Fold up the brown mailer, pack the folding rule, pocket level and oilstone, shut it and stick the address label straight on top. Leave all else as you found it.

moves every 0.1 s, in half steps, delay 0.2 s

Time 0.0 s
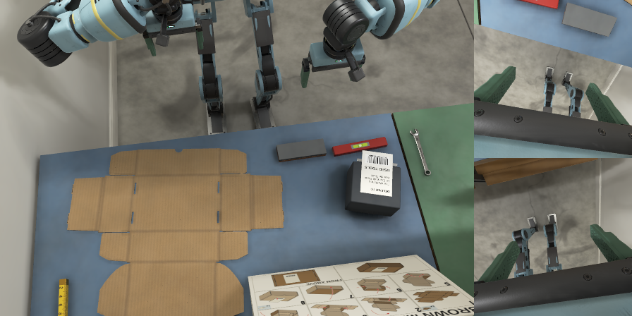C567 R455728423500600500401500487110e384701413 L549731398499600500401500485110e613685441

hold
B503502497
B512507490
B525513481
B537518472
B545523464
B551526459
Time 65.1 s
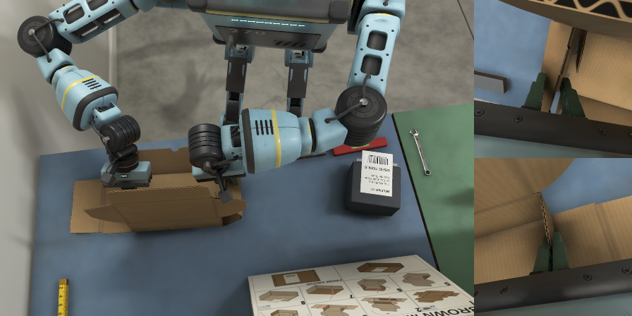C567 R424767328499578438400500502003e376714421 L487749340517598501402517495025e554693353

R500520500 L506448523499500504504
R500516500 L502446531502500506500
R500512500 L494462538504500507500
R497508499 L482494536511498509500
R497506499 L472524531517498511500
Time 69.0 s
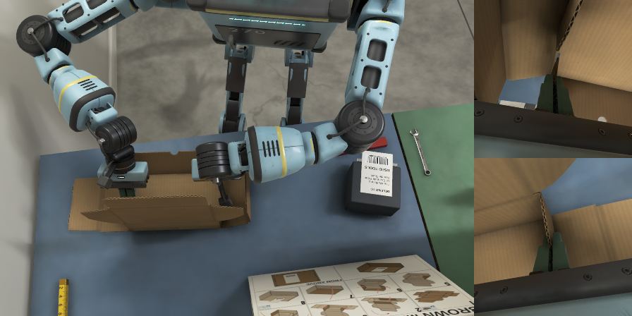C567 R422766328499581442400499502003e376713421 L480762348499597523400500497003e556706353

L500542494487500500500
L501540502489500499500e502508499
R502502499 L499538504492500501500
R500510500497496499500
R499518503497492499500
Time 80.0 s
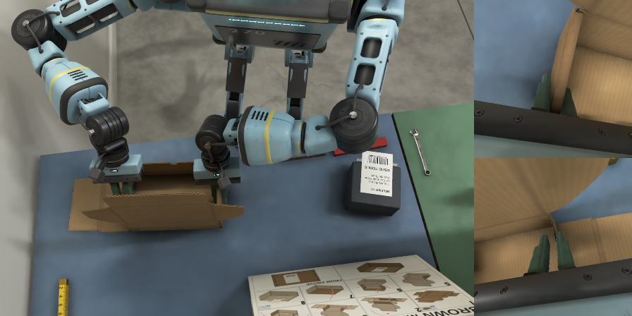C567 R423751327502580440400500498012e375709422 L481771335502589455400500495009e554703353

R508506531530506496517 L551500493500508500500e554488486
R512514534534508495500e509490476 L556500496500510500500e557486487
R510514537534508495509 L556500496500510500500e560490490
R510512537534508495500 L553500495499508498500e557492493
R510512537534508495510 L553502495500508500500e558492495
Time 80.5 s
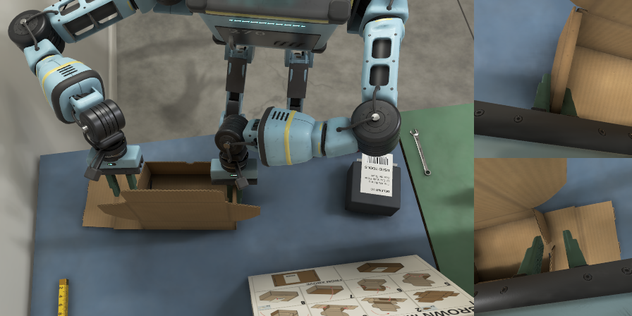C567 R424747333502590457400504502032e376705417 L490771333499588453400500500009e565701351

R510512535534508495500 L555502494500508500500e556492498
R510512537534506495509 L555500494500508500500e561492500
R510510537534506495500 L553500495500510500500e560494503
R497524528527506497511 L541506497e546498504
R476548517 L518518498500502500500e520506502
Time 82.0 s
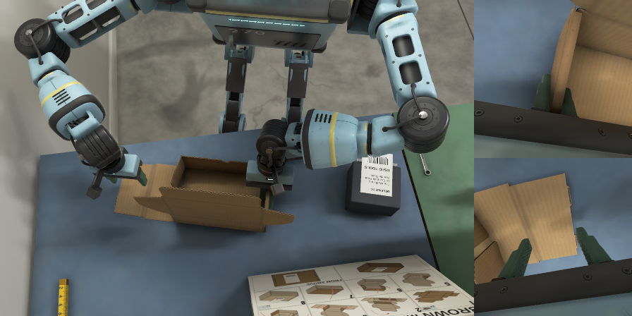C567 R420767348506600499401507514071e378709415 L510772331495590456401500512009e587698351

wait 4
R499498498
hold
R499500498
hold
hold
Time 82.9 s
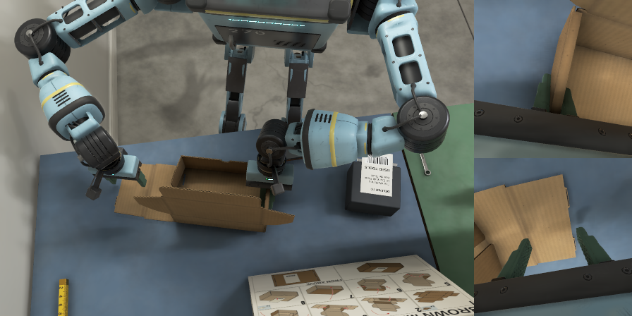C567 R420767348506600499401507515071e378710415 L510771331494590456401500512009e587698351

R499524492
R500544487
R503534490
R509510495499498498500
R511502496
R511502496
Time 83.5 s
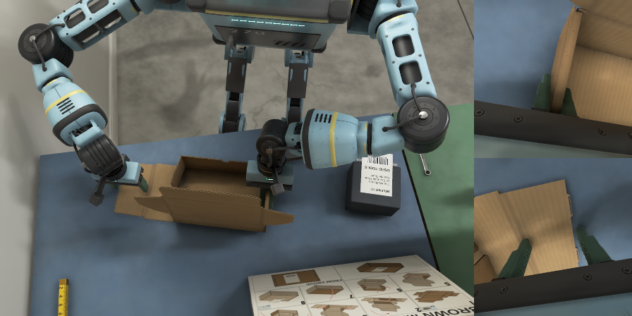C567 R420773346506600499401506514071e379712414 L510771331494590456401500512009e587698351

R509494497
R508486497
R510476499
R510470499
R516466499
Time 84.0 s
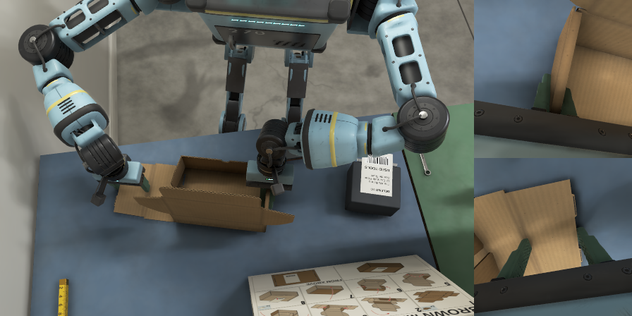C567 R421771346506600499401506514072e380712413 L510771331494590456401500512009e587698351

R520464497
R524466496e504484486
R528468497
R535468497
R537470496
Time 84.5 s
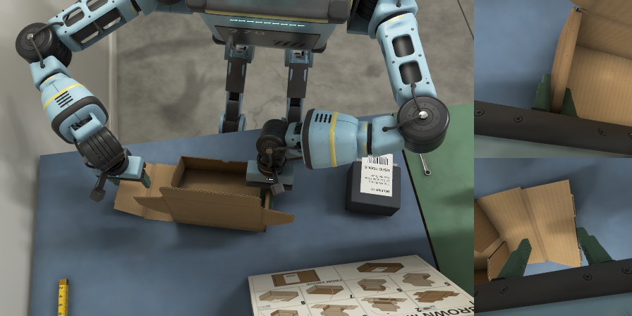C567 R424762345506600499401506514072e380709411 L511772331495590456401500512009e587698351

R539478495
R540482495
R540488495501500497500
R532492495501500497485
R499488503
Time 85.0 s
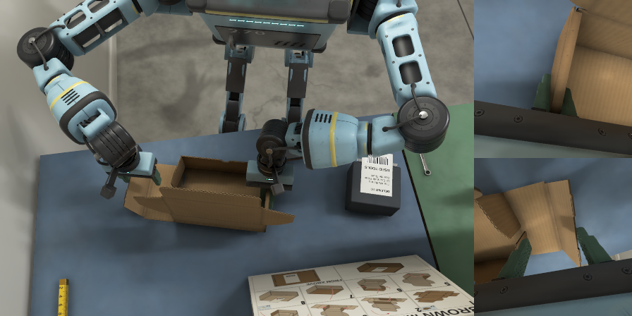C567 R432755344506600499401506514071e383707406 L511772331495590456401500512009e587698350

R465480508499500498467
R453482510
R461492511500500500476
R470500512
R476502510500500500477
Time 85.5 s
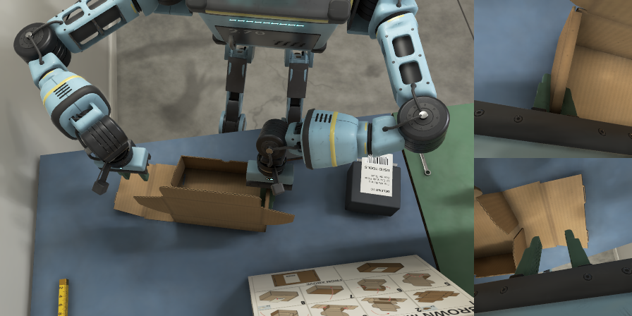C567 R429751346507600499401507514037e381705408 L511771331494590456401500512009e587698350

R478504510
R478504510
R487502506
hold
hold
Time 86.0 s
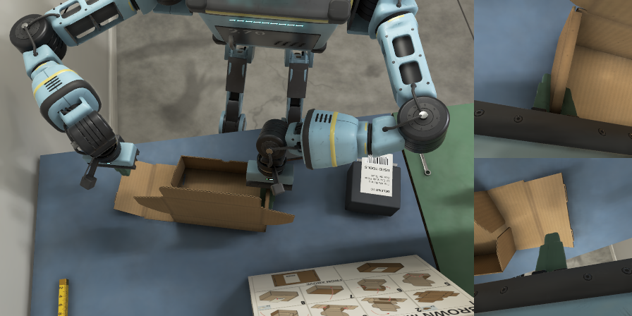C567 R422751349507600498401507514000e378705414 L511771331494590456401500512009e587698350

R543500509497500505500e508496485
R585498520494500508500e515498470
R601494523492500509500e525502456
R594500521492502509500
R558520510496500506500
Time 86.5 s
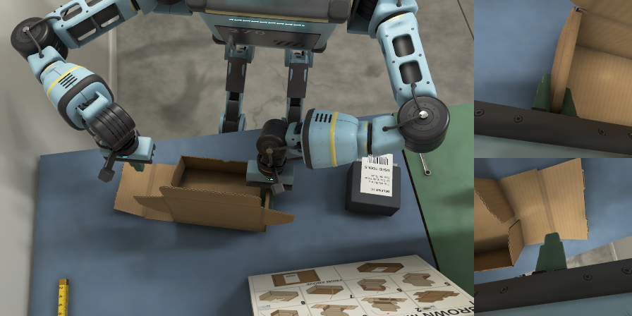C567 R434751352503600496401503514000e379704411 L511771331494590456401500512009e587698351

R520542502
R503552497
R506550492
R523530480
R538510468
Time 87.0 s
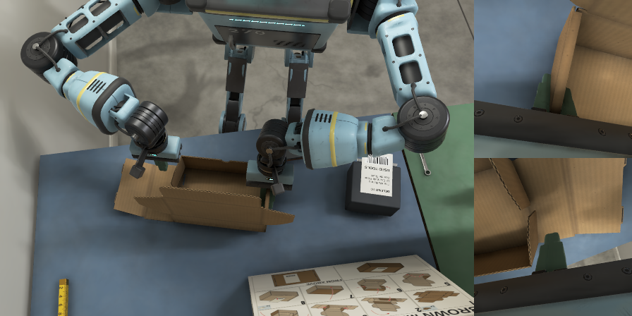C567 R444760354499600493401500514000e384709405 L511771331494590456401500512009e587698351

R543500471
R542500481e528500465
R544500493e526498470
R540496499
R513478500
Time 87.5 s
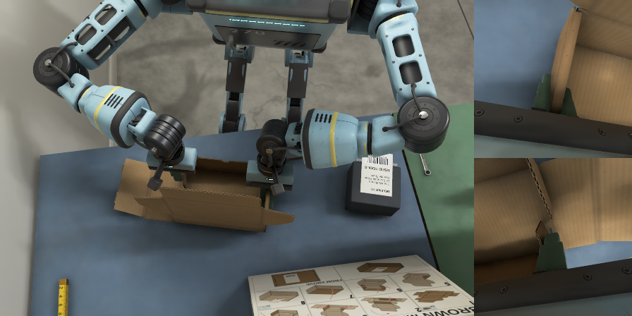C567 R454762348499600493401500514000e391712396 L511772331495590456401500512009e587698351

R480458496
R451448500
R429450503503500497500
R410470503504500494500
R395492502506500494500
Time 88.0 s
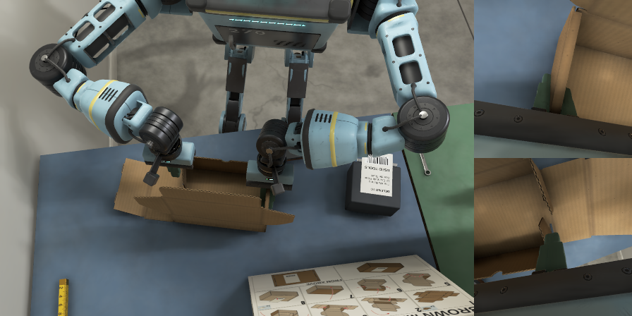C567 R451753348499600493401500514000e391708396 L511771331494590456401500512009e587698351

R387506503508500491500
R391510501508500491500e462490563
R432508500
R478504499
hold
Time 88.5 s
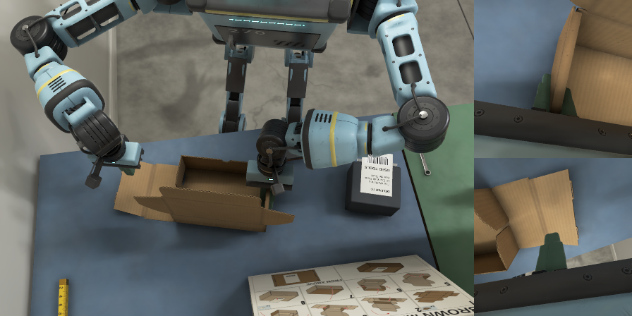C567 R423751349507600499401507514000e379705413 L511771331494590456401500512009e587698351

hold
R480518498
R459536497
R449544498
R453544499
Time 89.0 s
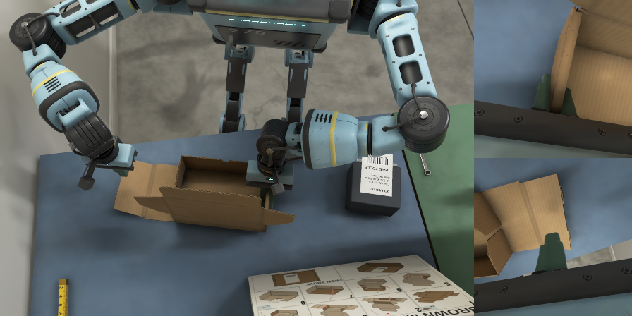C567 R419754349506600499401507514000e377705415 L511771331494590456401500512009e587698351

R472554499
R496556499499500498500
R520520495498500488500
R538478493497500478500
R554460492496500470500
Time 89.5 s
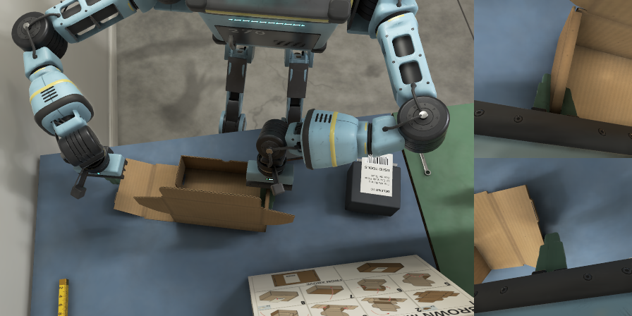C567 R412767349508600499401508514000e376709419 L511772331494590456401500512009e587698351

R564464491496500463500e498494501
R560480490494500464500
R546500493496500470500
R528532497498500482500
R514556497
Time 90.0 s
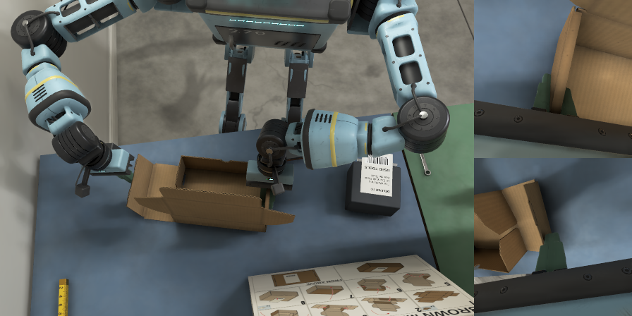C567 R426759347537593494408537513000e376708420 L511771331495590456401500512009e587698350

R509558497
R509544497501500502500
R512518498500500500500
R516492497500500494500
R522472497497500486500
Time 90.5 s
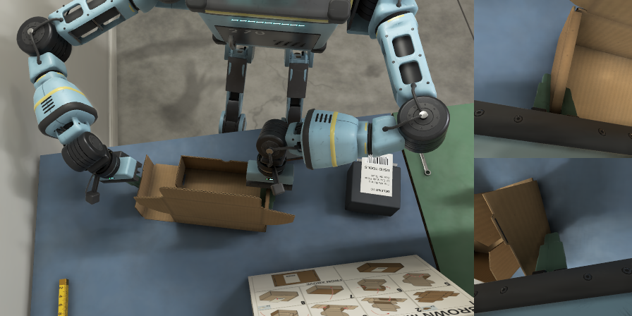C567 R429770346541591494410541513000e377713420 L511772331495590456401500512009e587698350

R524462496497500484500
R518474498499498490500
R510490499501498496500
hold
hold
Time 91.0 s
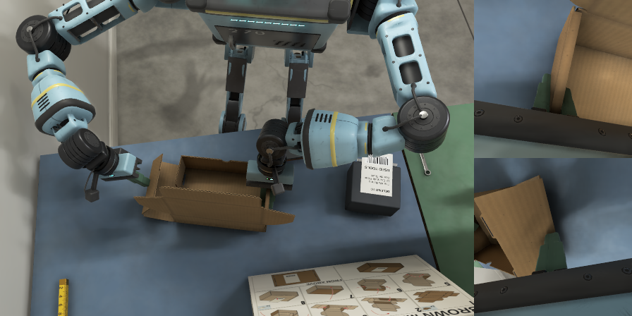C567 R433764346549587493414550512000e376713421 L511771331494590456401500512009e587698351

R514488497
R522476497500500500510
R528470497500500500507
R532468495500500500509
R534468495
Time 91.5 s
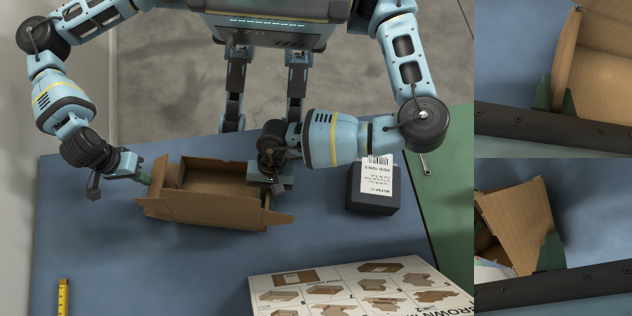C567 R435760345549587492414550513004e377712420 L511772331495590456401500512009e587698351

R532470493
R520482495
R508494497
hold
hold
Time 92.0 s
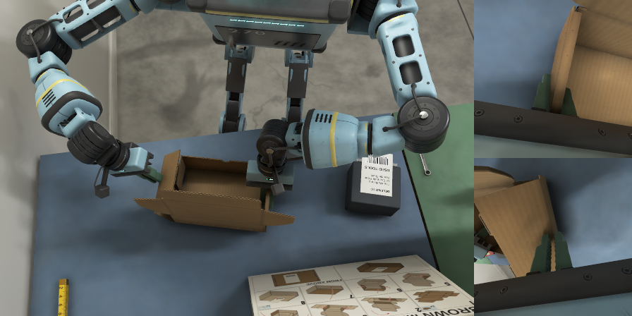C567 R442753344549587492414550512008e378711416 L511772331495590456401500512009e587698351

hold
hold
R526498495500500500520e506494485
R552496491500500500540
R564504489502500506500
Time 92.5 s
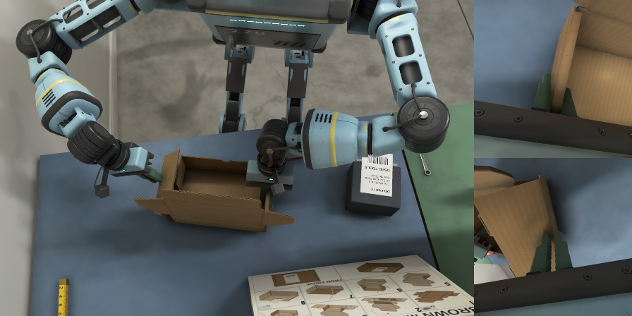C567 R442753344549587492414550513008e378711416 L511772331495590456401500512009e587698351

R560512490502500512527
R544518493503500520500
R528526495505500528500
R514530497504500530500
R506532498503500528492
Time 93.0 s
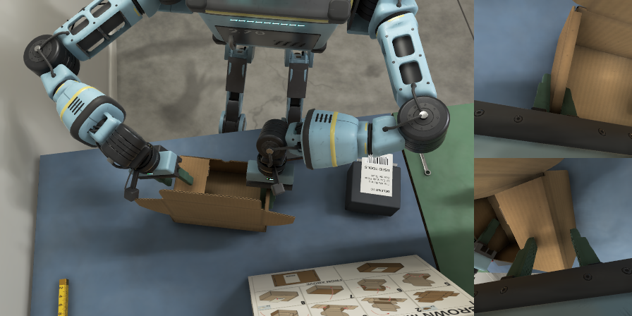C567 R457755342539592494409539513053e384711405 L511771331495590456401500512009e587698350

R499530498505500528500
R496528499506500530490
R491526499505500532488
R491524499501500529490
R490520497486500520490e504492494
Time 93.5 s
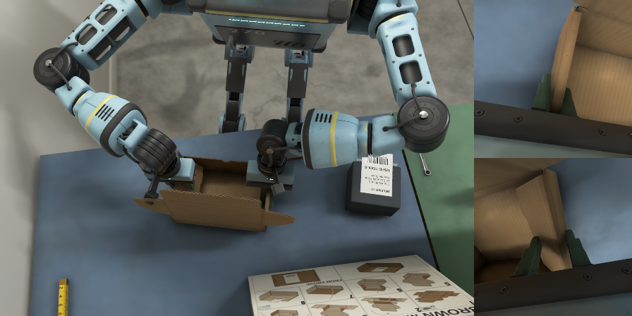C567 R457762342511599498402511515035e392711395 L511772331495590456401500512009e587698351

R490516491468500511490
R487514486458500508490
R484514484456500508490
R483514480458500512490
R484514478460502512500
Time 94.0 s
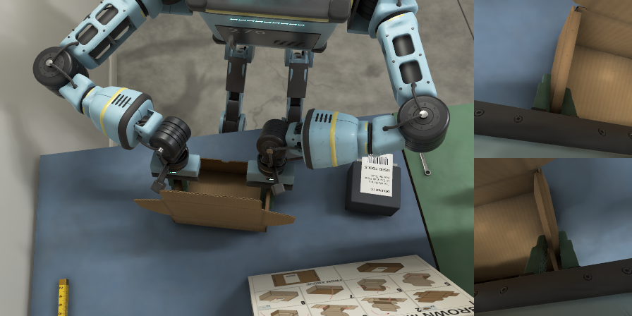C567 R454764341496597475401499514017e392709394 L511772331495590456401500511009e587698351

R488518483473502509500
R488522489491502505495
R489530493
R492542494
R492548496
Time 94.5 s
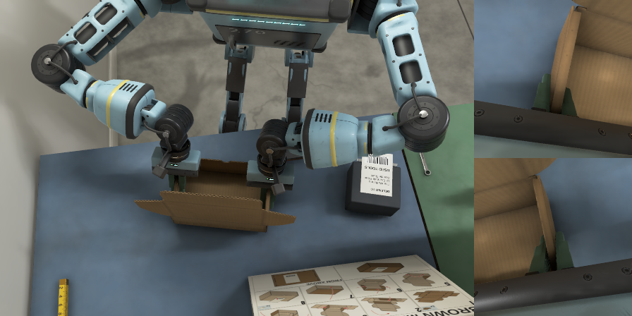C567 R453765338492588454401498513010e389712399 L511772331495590456401500511009e587698351

R493548498
R493544498
R493542498
hold
hold
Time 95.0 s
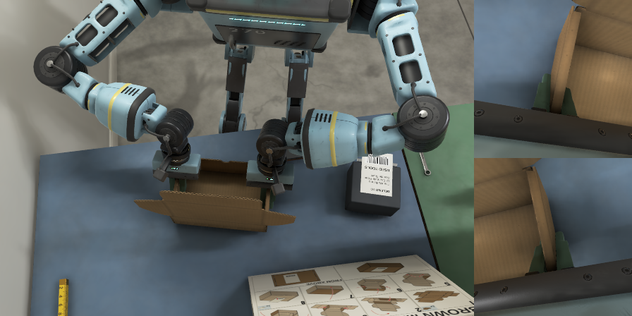C567 R453770338492588453401498513010e389714399 L511772331495590456401500511009e587698350

hold
hold
R499502496500500500500 L499502496500500500500
hold
hold
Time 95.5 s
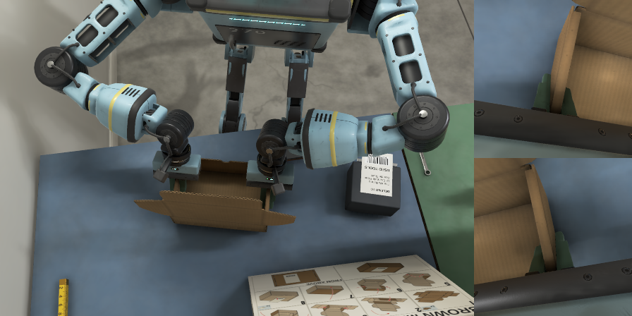C567 R453770338492589454401498513010e390715399 L511772331495590456401500511009e587698351

hold
hold
R500500500500500500500 L500500500
hold
hold
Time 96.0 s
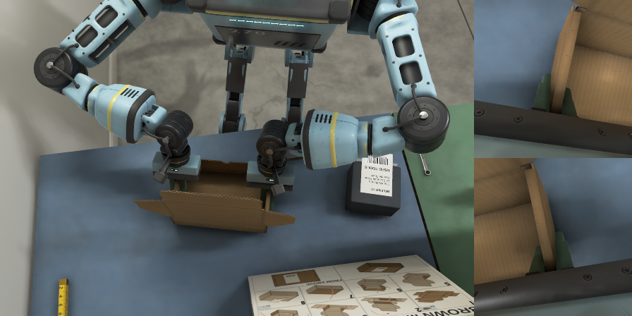C567 R453770337493589455401499513010e389715399 L511771331495590456401500511009e587698351

hold
R500500500500500500521 L500500500500500500521
hold
hold
L500504500
R498500501499500503500 L500500500498500501500
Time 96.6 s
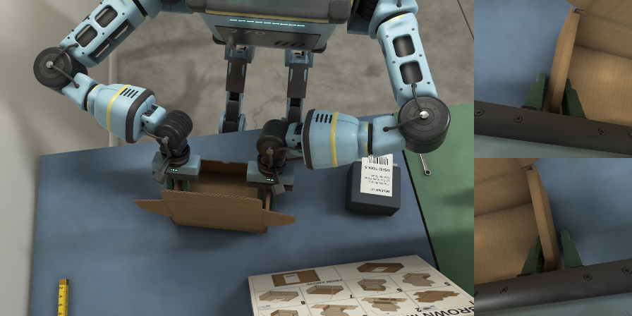C567 R453770337494589455401499513025e389715399 L511771331495590456401500511025e587698351

R494488500496502508500 L498484501494502500500
R494472500498502507500 L499466503494502500500
R496450499 L499448503
R498436501 L501440502
R498430501 L502438499e507460502
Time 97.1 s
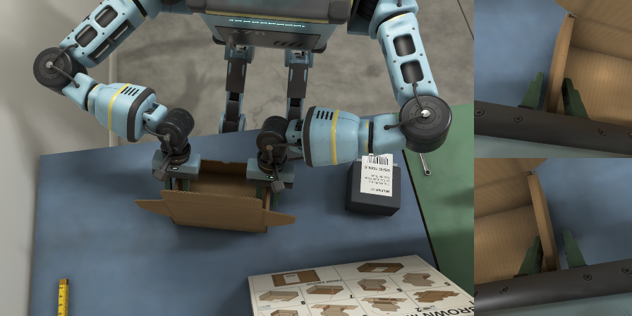C567 R452768338490588454401496514031e390713399 L511769331494589454401500512030e588696351

R500430500 L501436502500502500500e503458503
R500442500e500468494 L507440508501508497500e513460506
R500458500e501474496 L513446514504518494503
R490472501503500501500 L520464523508530491500
R480484505504498501500 L525482531511540488505
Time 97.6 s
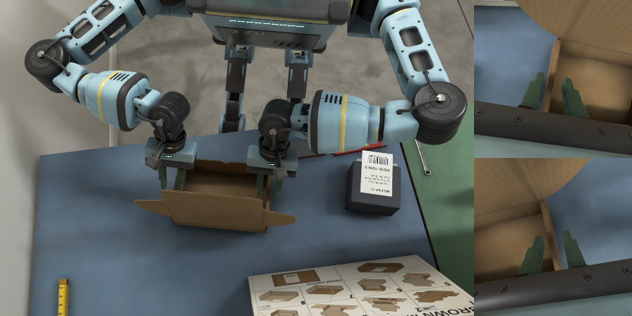C567 R452750338490588454401496514031e389705397 L511752332494588454401500514030e591686351

R471488508506496500500 L532494538512546485500
R466492512509496501503 L535502541512548485500
R467492509509496501500 L535504541512550485500
R469492508509496501500 L537504540514552485505e541492514
R465494510509496501500 L538504542514550485500e536492513
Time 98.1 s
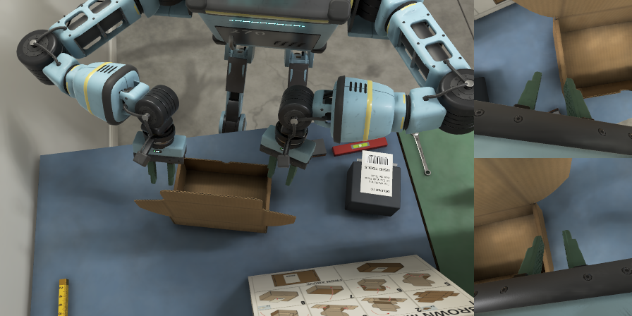C567 R446744339490590458401495511033e385702401 L519745341488593466414508551036e602682355

R461496511509496501500 L538504542512550485500e534496512
R460498512511496501500 L538504542512552485500e529500511
R458500512511496501503 L539504542514552485505e527500510
R458502512511496502500e491496518 L539506542514550485500e523498511
R455500511511496502500e488496521 L539504542512550485500
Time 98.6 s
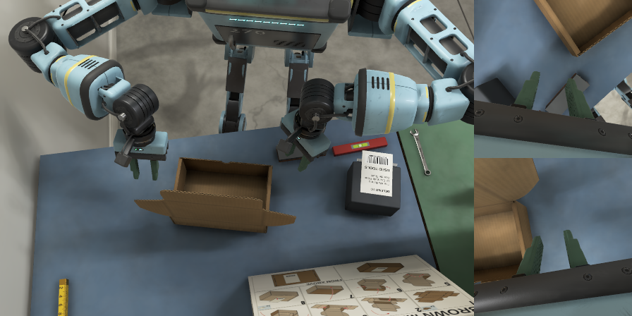C567 R437742342491593465400493507034e381699408 L528746351489598482445509583041e612681359

R456500513513494500500e486496526 L539502542512550485500
R460498512511494501500e489494523 L536500536512548485500
R475500506 L522502522508530491500
L508502506503510497503
hold
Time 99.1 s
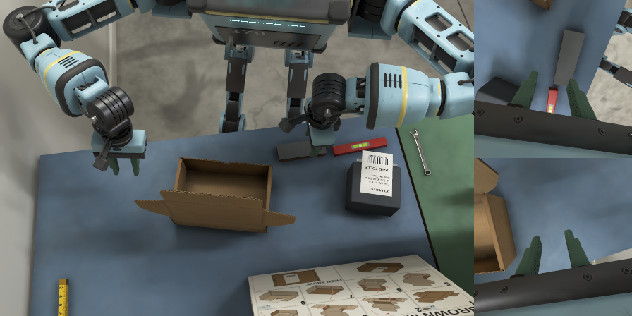C567 R424742346492597476400492501037e377698415 L539746364498600499496501600046e617680361

L500500500
hold
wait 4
L501498504
hold
hold
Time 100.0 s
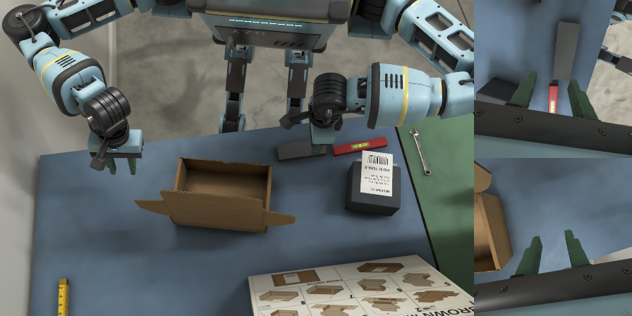C567 R423742346491597476400491501037e377698415 L540747365500600500500500600049e617680362

hold
R498500501
R495500504 L496500499 B500500502
R492500507502502499500 L491500499500502500500 B500501504
R487500511502504499500 L489500499500504500500 B500501507
R484500514500504500500 L487500498500504500500 B501501509
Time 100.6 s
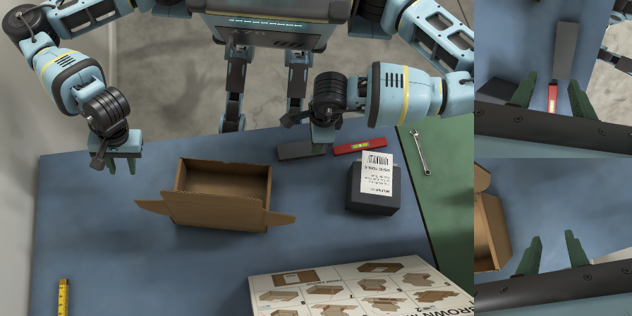C567 R423742346491597476400491501037e376698416 L541746365500600500500500600049e617680362

R480500517500504500500 L482500498500504500500 B501501512
R475502519500506500500 L478502497500506500500 B501502514
R472500524500506500500 L476502498500506500500 B501502516
R469500527500506500500 L474500498500506500500 B501502517
R465500529500508500500 L472498497500508500500 B500502519
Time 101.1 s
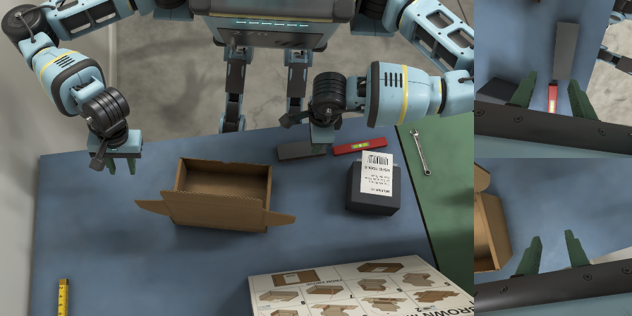C567 R423742346492597477400492501037e376698415 L540746365500600500500500600049e617680363

R462500530500510500500 L467500496500508500500 B500503520
R462500532500508500500 L467500496500508500500 B501503521
R462500532500508500500 L466500495500510500500 B501503522
R460500532500510500500 L465500495500510500500 B501503523
R457500536500510500500 L463500498498510501500 B501503523
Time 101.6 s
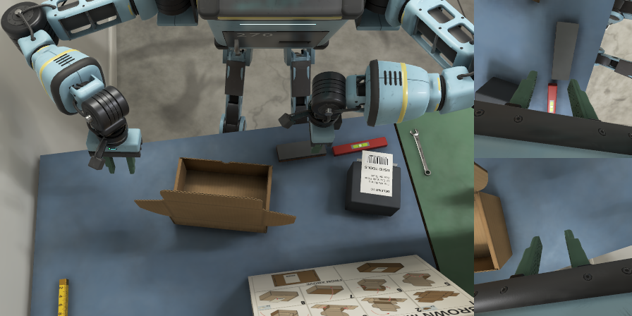C567 R423742346492597477400492501037e376697416 L540746365500600500500500600049e617680365

R457500536501510502500 L465500497498510501500e465490489 B501502523
R461500534501510502500 L465500497500508500500e466494486 B501502523
R460500532502508499500 L465500495500508500500e466500486 B501503522
R462500532502508499500 L467500496500508500500 B501503521
R466500531500508500500 L472500497500508500500 B501503520
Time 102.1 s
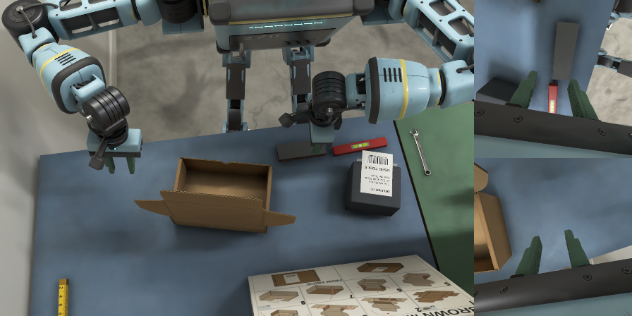C567 R423742346491597476400491501037e377695417 L540746365500600500500500600049e617680369

R467500528500508500500 L472500497500508500500 B501502519
R469500525500508500500 L473500496500508500500 B501502518
R472500522500506500500 L476500498500506500500 B501502516
R477500518500504500500 L478500497500504500500 B501502514
R480500517500504500500 L482500498500504500500 B500501512
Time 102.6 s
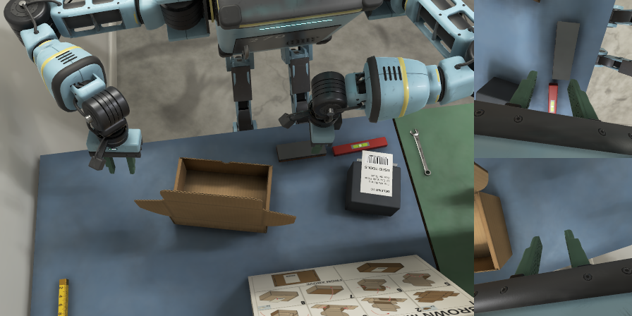C567 R423742346491597477400491501037e379693419 L540746365500600500501500600049e617680372

R484502514500504500500 L487500498500504500500 B500501509
R487502511500504500500 L489500499 B500501507
R492500507 L494500500500502500500 B501501504
L497500499
hold
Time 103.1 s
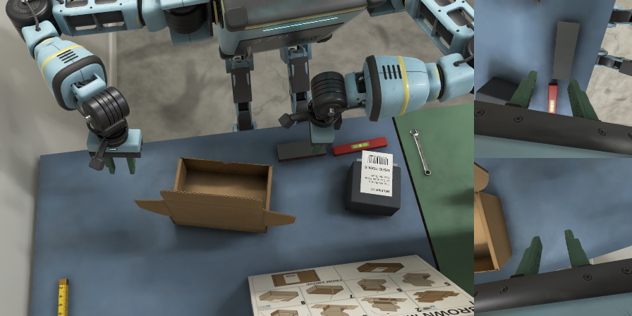C567 R423742346491597477400492501037e381692420 L540746365500600500500500600049e617680375

hold
hold
hold
hold
R473504452493492504500
